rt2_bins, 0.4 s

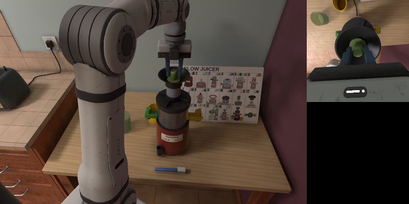R 524 67 413, 0 0 -100, 44 -90 0, 32. Base. Camera -56 -226 816, 64 43 -64, 53 -85 -4

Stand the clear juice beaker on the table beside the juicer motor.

0 128 128 135 128 128 128 162 128 128 128
